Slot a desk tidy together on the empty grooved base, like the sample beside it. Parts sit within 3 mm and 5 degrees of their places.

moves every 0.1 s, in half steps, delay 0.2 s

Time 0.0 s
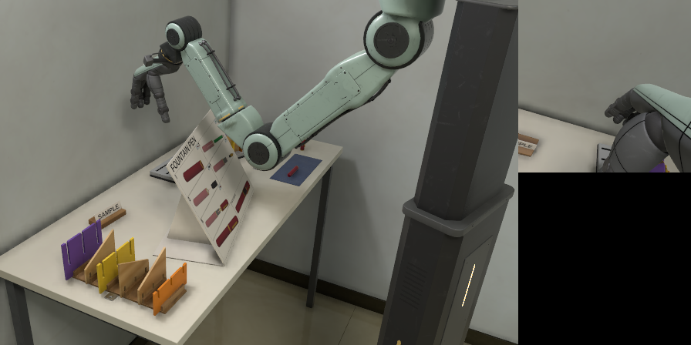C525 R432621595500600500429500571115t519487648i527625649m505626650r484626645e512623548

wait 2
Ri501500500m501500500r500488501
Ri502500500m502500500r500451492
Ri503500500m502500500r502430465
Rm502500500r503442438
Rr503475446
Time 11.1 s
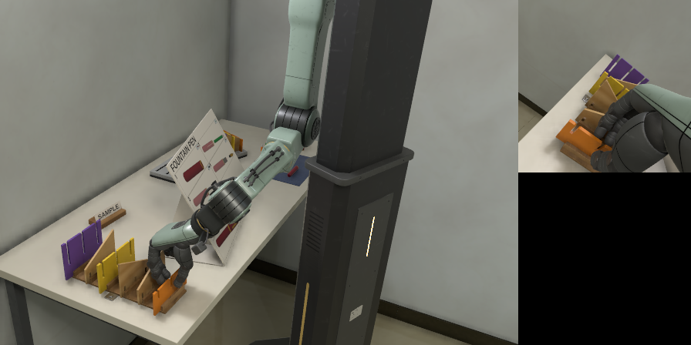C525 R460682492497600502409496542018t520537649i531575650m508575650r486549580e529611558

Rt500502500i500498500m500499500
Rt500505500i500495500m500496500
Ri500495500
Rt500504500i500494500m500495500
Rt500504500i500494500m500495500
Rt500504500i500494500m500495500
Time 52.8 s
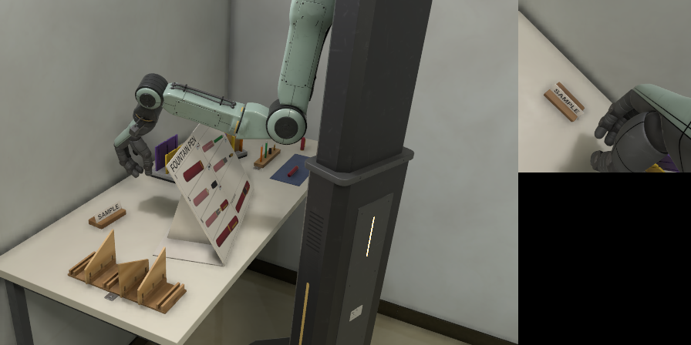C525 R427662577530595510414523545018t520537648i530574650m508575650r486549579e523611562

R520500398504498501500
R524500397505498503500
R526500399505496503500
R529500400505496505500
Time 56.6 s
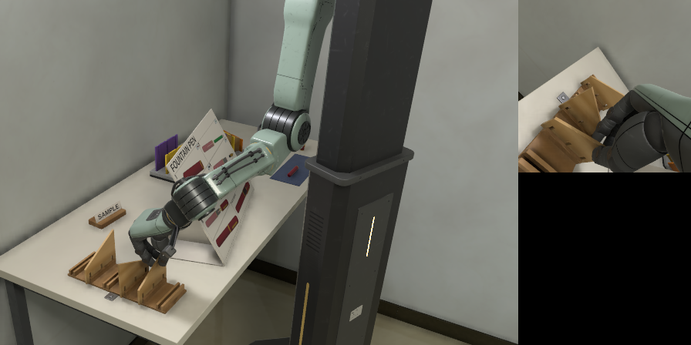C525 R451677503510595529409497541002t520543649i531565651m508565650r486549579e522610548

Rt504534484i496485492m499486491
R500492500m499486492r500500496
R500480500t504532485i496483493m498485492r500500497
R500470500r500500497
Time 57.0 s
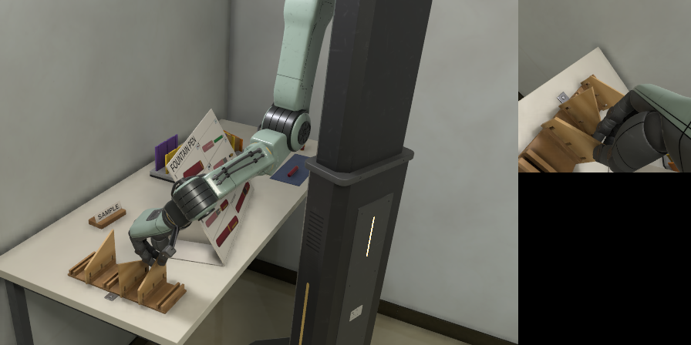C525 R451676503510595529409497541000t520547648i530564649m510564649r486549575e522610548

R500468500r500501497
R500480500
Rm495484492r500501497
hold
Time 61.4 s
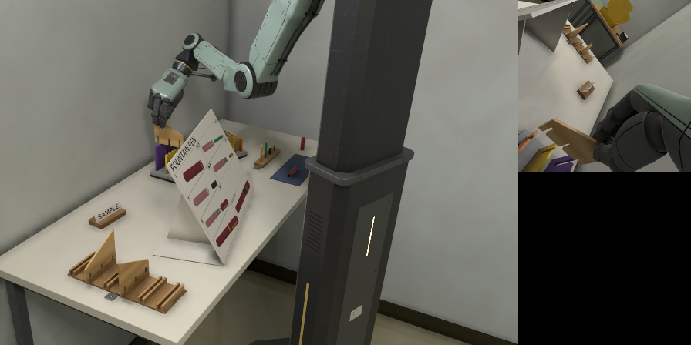C525 R430649648472596505460493408000t519546648i530563650m511564650r486552567e502598604

R502502500501504504500
R502506500500506506500t503532486m495484491
R500508500499504504500
R500510500
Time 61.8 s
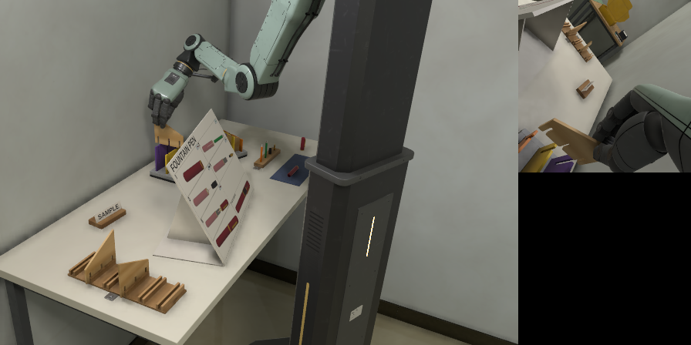C525 R430650648469595506458493409000t519546648i530564650m507564650r486552567e504599603

R500512500t504532485m505487492
R500516500
R500522498
R500528498
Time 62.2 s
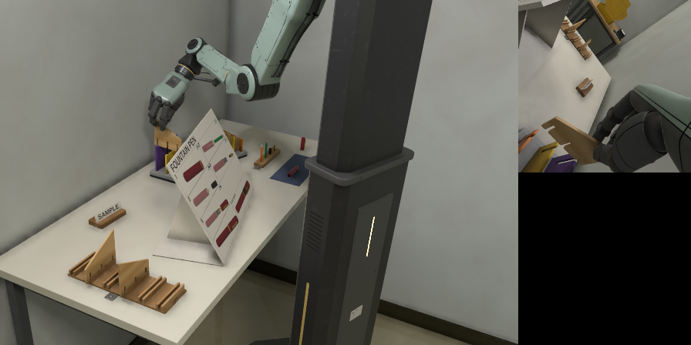C525 R430653648469595506458492410000t520546648i530564650m506564649r486552567e504599603

R500532500
R500534500t502531486m499485492
R500534500
R500534500
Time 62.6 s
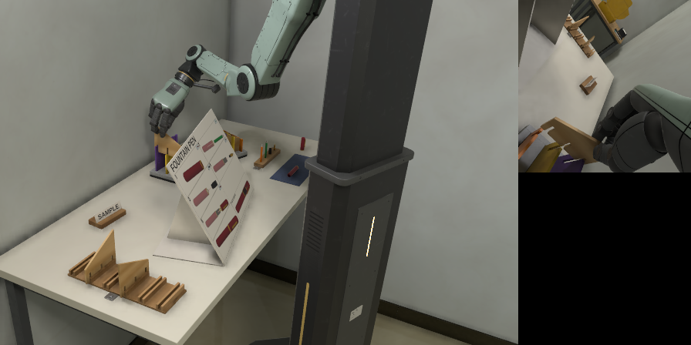C525 R430659648469595506458492410000t520547648i530564650m507564649r486552567e504599603

R499532502
R499530502
R500526500
R498518500
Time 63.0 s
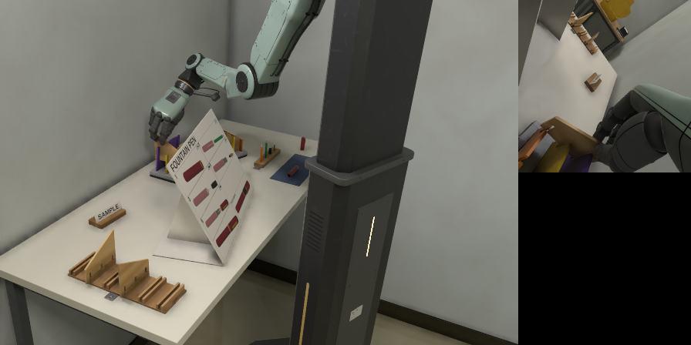C525 R430666648469595506458492410000t519547648i530564650m505564649r486552567e503598604

R498510500
R500508500
hold
hold
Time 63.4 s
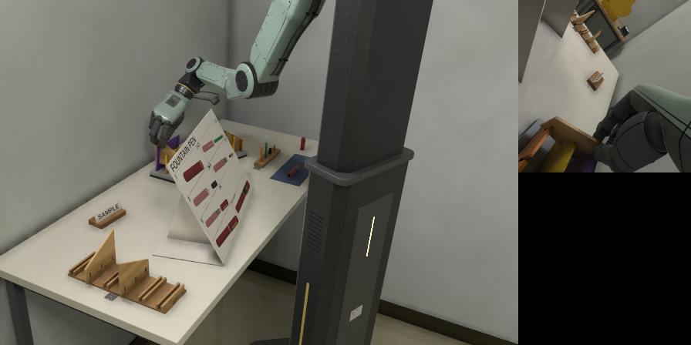C525 R430667648469595506458492410000t519547648i530564650m505564649r486552567e503598604

R498502500
hold
hold
hold
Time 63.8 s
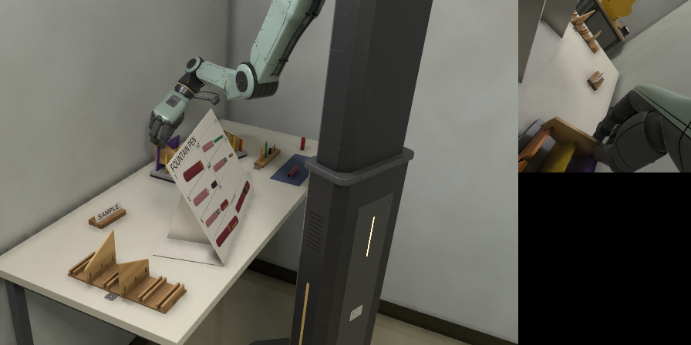C525 R430667648469595506458492410000t519547648i530564650m505564649r486552567e503598604

R500500500
hold
hold
Rt502531486i496482492m502484491
R500500500
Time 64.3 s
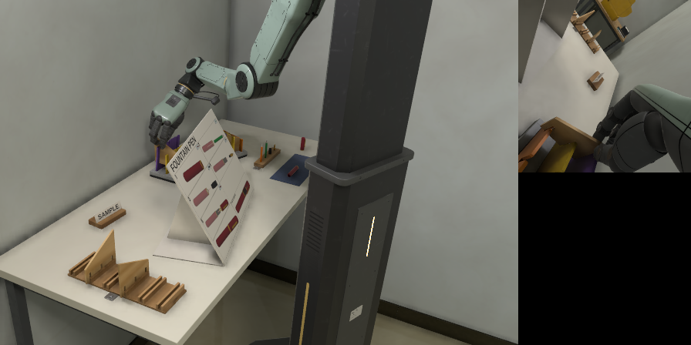C525 R430667648469595506458492410000t519547648i530564650m505564649r486552567e503598604

hold
Rm495486493
hold
hold
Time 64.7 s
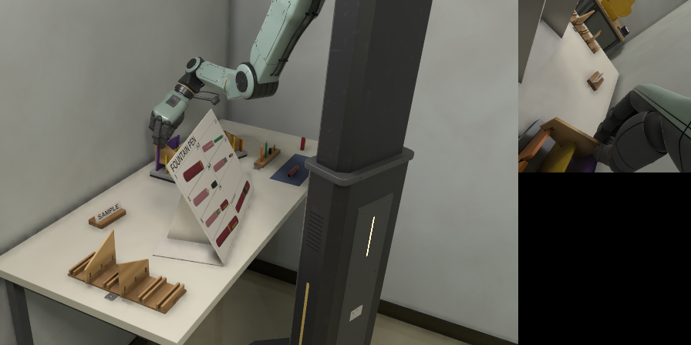C525 R430667648469595506458492410000t518546648i529564650m510564649r486552567e503598604

R498502500t502516494i499491496m500492496
R498504500t501500500i501500500m502499499
R498506500t501499500i500501500m502500500
Rm501500500
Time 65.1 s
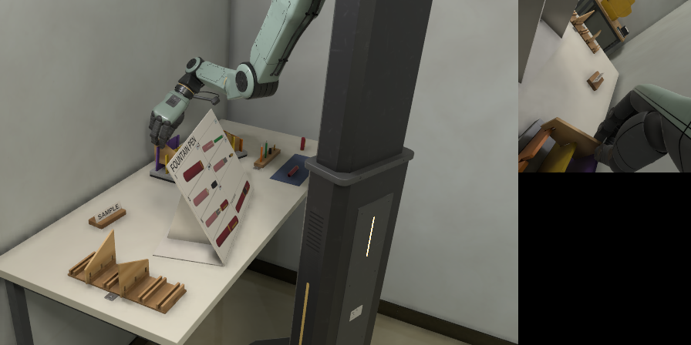C525 R430667648469595506458492410000t518546648i529565650m509565650r486552567e503598604

Rt500499500i499500500m501500500
Rt501498500i500501500m501501499
Rt501494501i500505500m501505499r500500501
Rt502489501i501510500m500510499r500498506
Rt503488502i502508500m500508500
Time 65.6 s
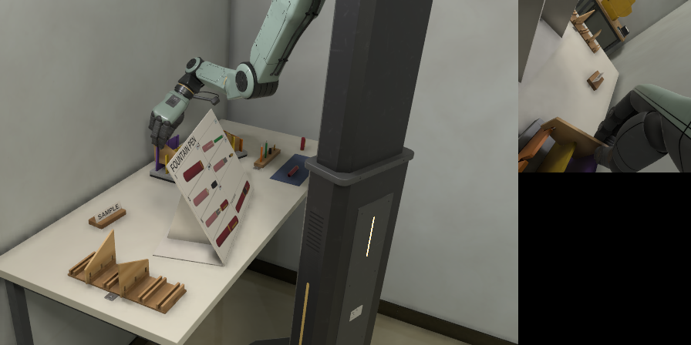C525 R430668648469595506458492410003t517545647i528567650m510567650r486552567e503598604

Rt503489501i502504500m498503501r500499506
Rt502494501i501500500r500499506
R500500502t500502500r500499506
Rt499505500
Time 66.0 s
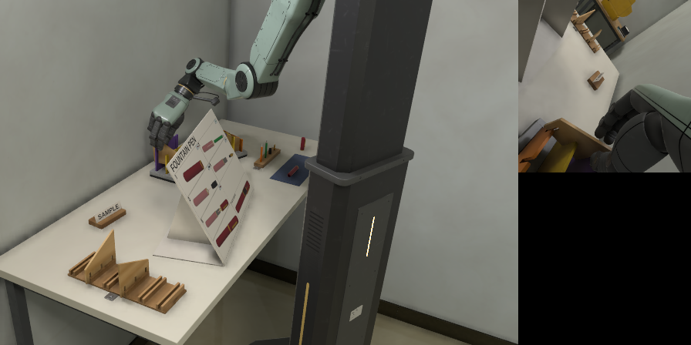C525 R430668648469595506458492410023t520533649i530575650m509576650r486550574e503598604

R500498500
R500494500r500500501
R500492500
R504486499502500501500
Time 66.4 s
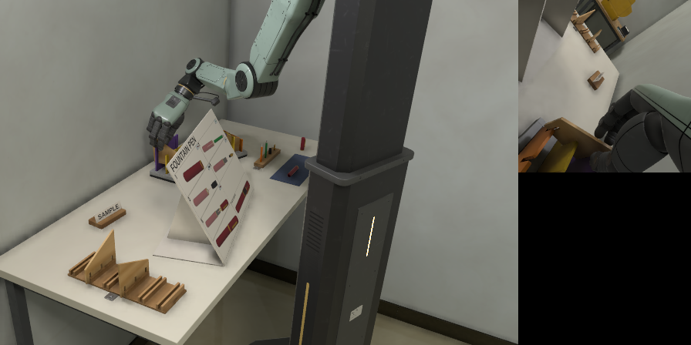C525 R430668648469595506458492410019t520537649i530575650m509575650r486549579e503598604

R512478497509502502500
R522482497517504502500
R532494494524506504500
R533504494526506506500
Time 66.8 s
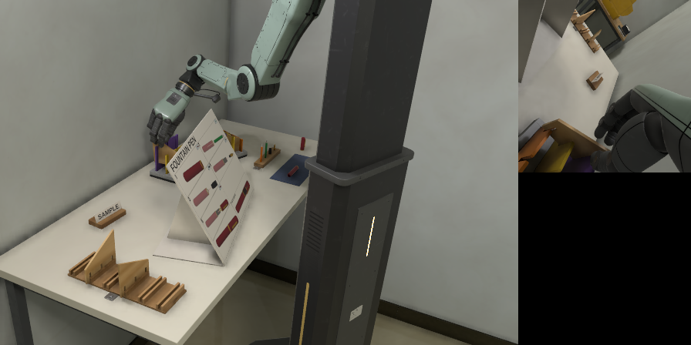C525 R431664648468594511457496410019t520537649i530575650m509575650r486549580e507601599

R526508496522504505500
R516512500515502502500
R508518500
R504522499
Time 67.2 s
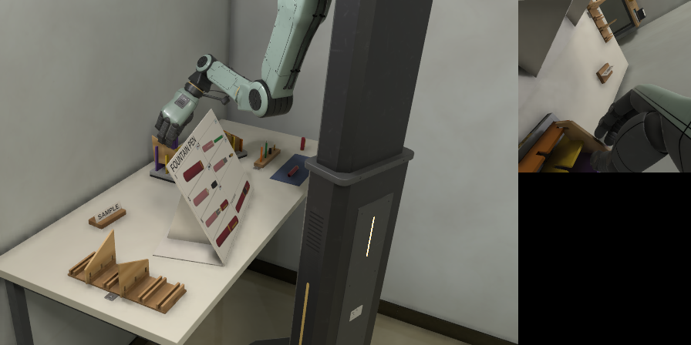C525 R438665648466590528454510412019t520537649i530575650m509575650r486549580e514607588

R500528502
R499534504
R498542507i501503501
R496546509i502505502m500503502
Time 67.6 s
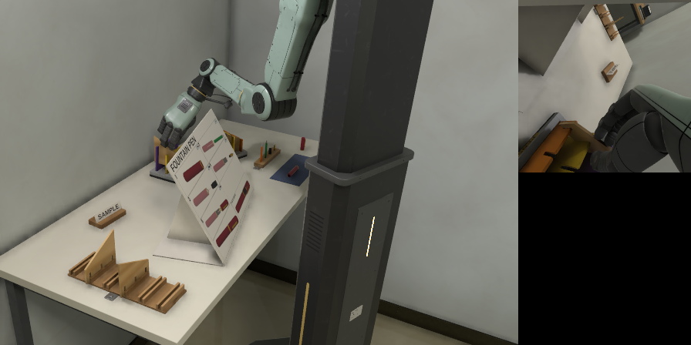C525 R439667647465589529454510412016t520537649i530571649m508573649r486549580e515607587

R494540508i502506502
R495518505
R499514502
Ri501506502m500502501
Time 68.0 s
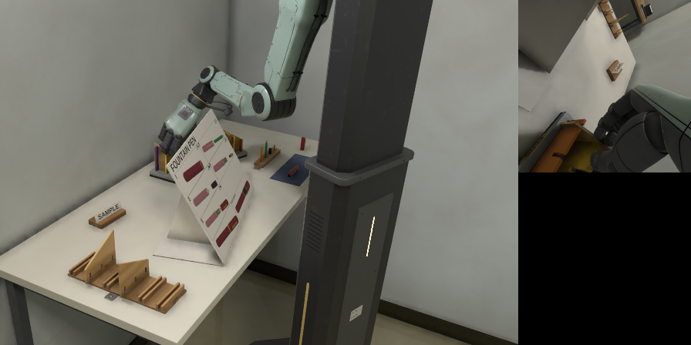C525 R439673647465589529454510412017t520537649i531572649m508574649r486549580e515607588

hold
Ri501507502
R497502503m500502501
R496484501i501508502
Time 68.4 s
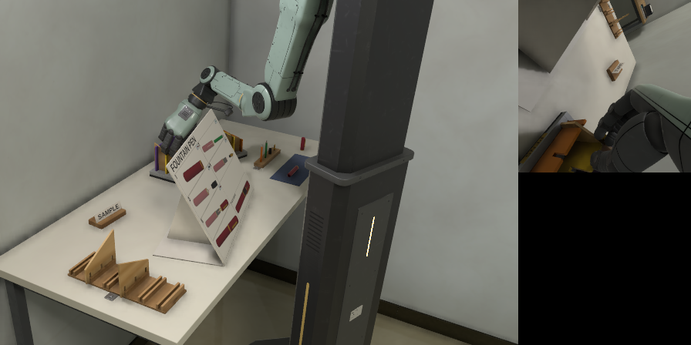C525 R439673647465589529454510412017t520537649i531572649m508574650r486549580e515607588

R496462484499506496500
R499446457497516495500i500499500m500499500
R499448428496522491500i499495499m500499499
R494460409493528489500
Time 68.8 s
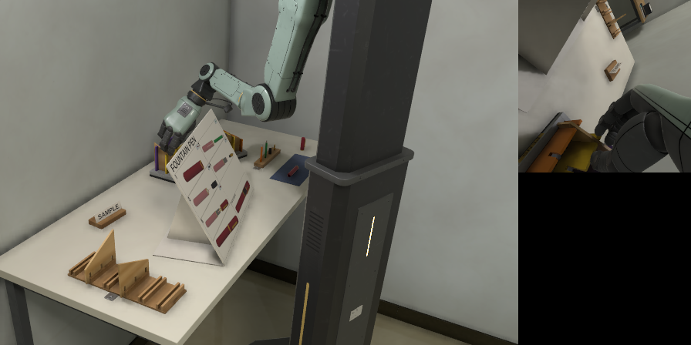C525 R439667645468590530451511414022t520537649i531580651m508576650r486549580e517608583

R488474402491532488500
R481484400490532486500
R477488401491532488500
R477492401489530490500
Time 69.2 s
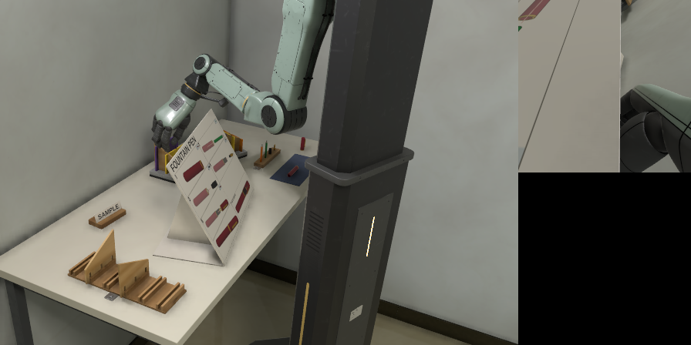C525 R438660625483594531434512426019t520537649i531575650m508575650r486549580e523611570

R479494398487530491500
R479494398488532493500
R479494400490532494500
R483496399488530495500
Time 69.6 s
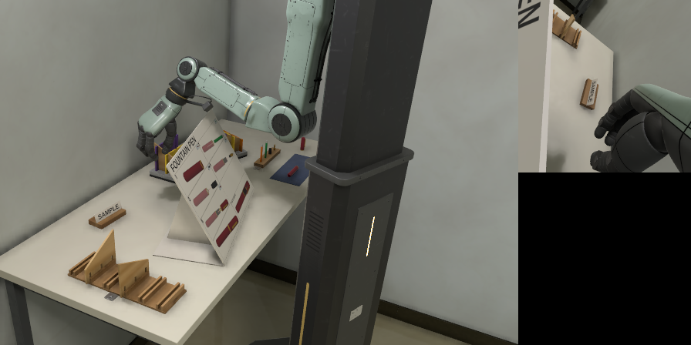C525 R433658603498597526419514443019t520537649i531575650m508575650r486549580e529611564

R485498401487530497500
R487498400487530497500
R489498400487530499500
R492496401486532501500
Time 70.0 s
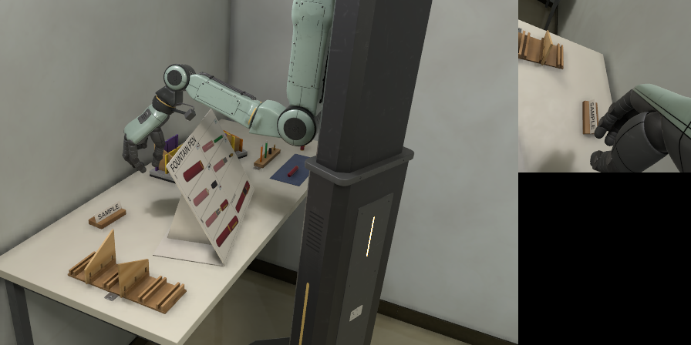C525 R430657580508598518408514463019t520537649i531575650m508575650r486549580e533611562

R496498400486530501500
R498500400486530503500
R499500399484530504500
R502500401483530506500
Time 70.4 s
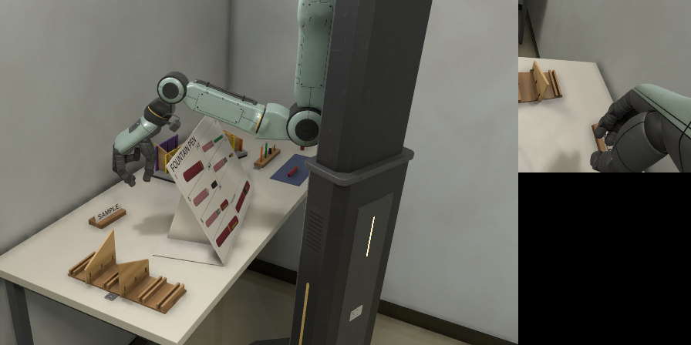C525 R429656557510599507402511484019t520537649i531575650m508575650r486549580e537611562

R504502402483530506500
R506502400484530508500
R510504401484530508500
R514508406484528510500
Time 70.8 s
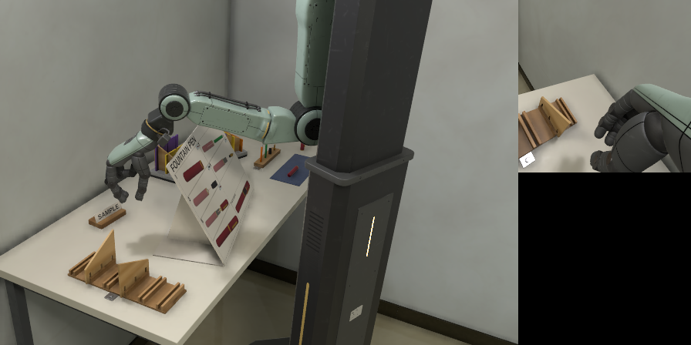C525 R429657534506600494400506506019t520537649i531575650m508575650r486549580e538611564

R516512409482528511500
R519518413482528511500
R519522419483526513500
R518526432484522510500
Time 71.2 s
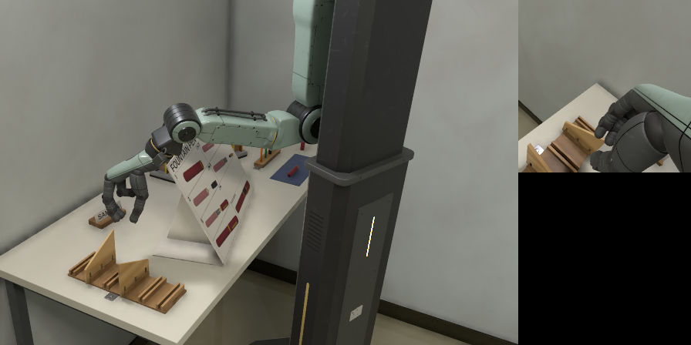C525 R432659512495598482404500528019t520537649i531575650m508575650r486549580e536611566

R514530449489516507500
R507526471493510504500
R503520487
R501510498
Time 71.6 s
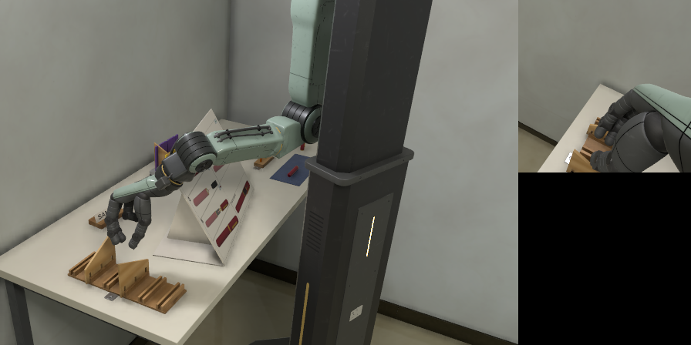C525 R435665499485596475409497542019t520537649i531575650m508575650r486549580e534611565

R502502501500500500500
hold
R500500500
R500504500
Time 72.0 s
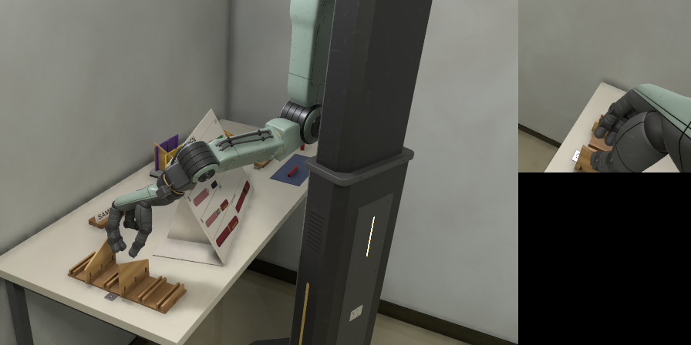C525 R435666498484595474410497543019t520537649i531575650m508575650r486549580e534611565

R500516500
R500528500
R500538500498500500500
R500540502
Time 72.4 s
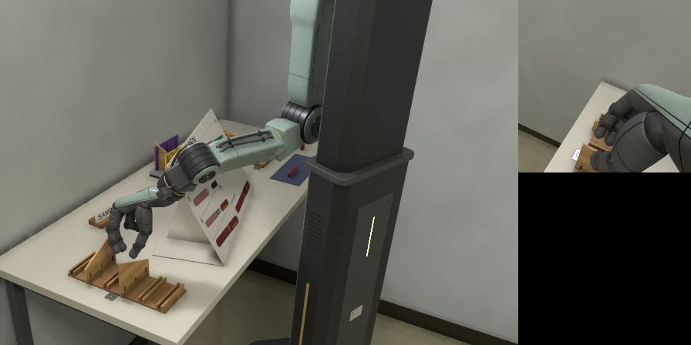C525 R435669498484595474410497543019t520537649i531575650m508575650r486549580e534611565

R500532502
R500518500
R500508500
hold
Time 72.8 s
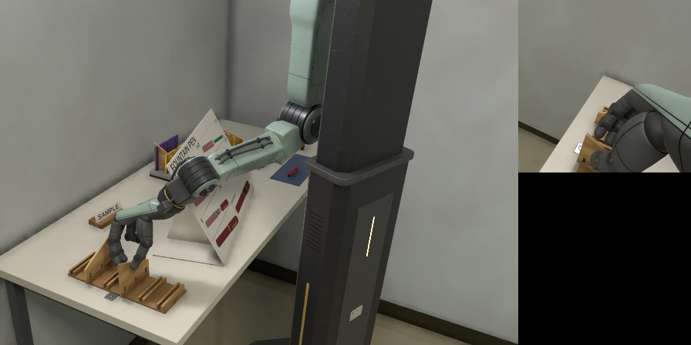C525 R435677498484595473410497543019t520537649i531575650m508575650r486549580e533611564

hold
Rt500501500i500498500
Rt500505500i500494500m500496501
Ri500494500
Rt500505500i500493500m500495500
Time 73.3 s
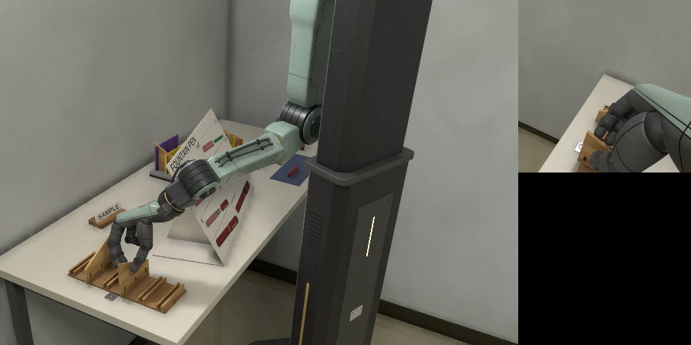C525 R435677498484595473410497543017t520538649i531574650m508575650r486549580e533611564

Rt500505500i500494500m500494500
Rt500505500i500493500m500494500
Rt500505500m500494500
Rt500504498i499496498m500498498
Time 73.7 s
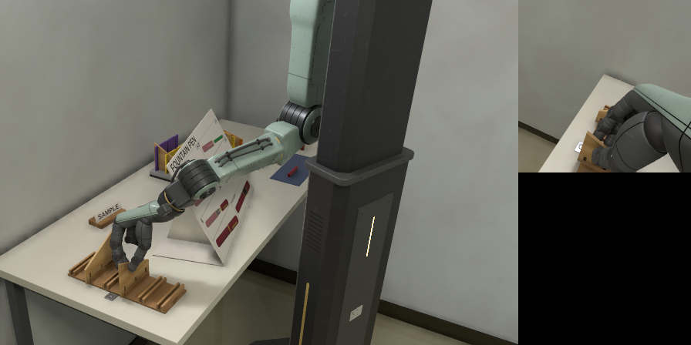C525 R435677498484595473410497543004t520544649i531566651m508568650r486549580e533611564

Rt502518493i498490495m499493495r500500498
Rt503530487i496485493m499488493r500500496
R500498500t504535484i496482492m499485492
R500492500r500500497
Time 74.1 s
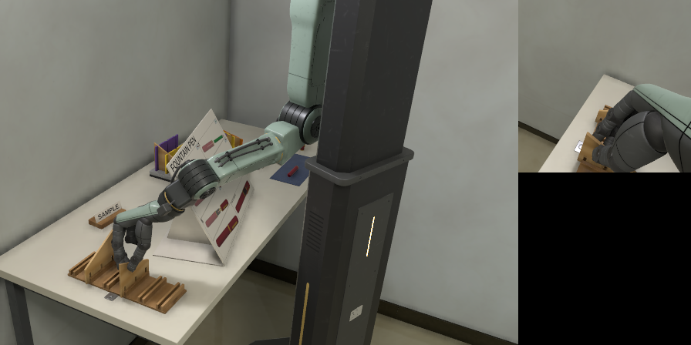C525 R435677498484595473410497543000t520546648i531564650m508565649r486549578e533611564

R500484500i495482492r500500497
R500474500r500500497
R500466500r500501497
R500474500r500501497
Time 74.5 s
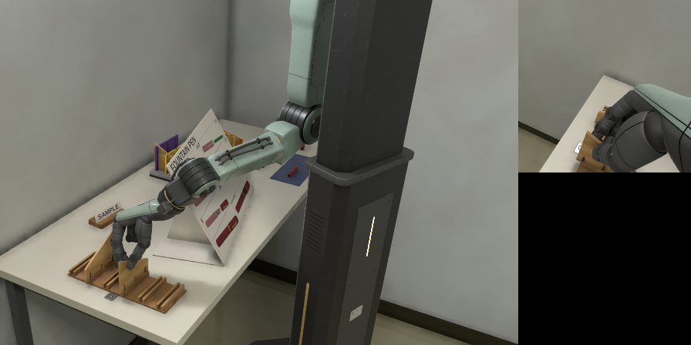C525 R435675498484595473410497543000t520546648i532564650m510564649r487549574e534611565

hold
Rr500501497
hold
R500498500
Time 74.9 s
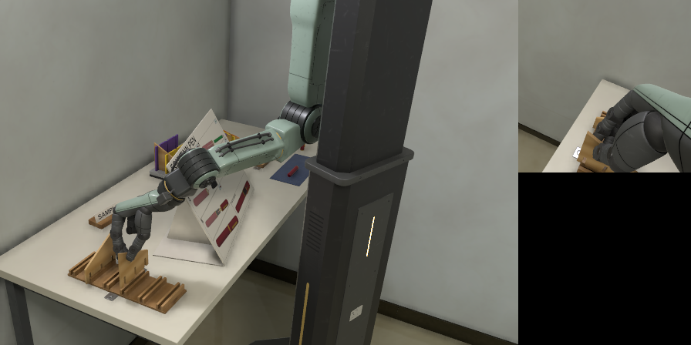C525 R435670498484595473410497543000t520546648i531564650m510565649r486550570e534611565

R498486507500502500500t505533485r500501498
R494468518502504500500
R488454536502510500500
R482446552502516500500
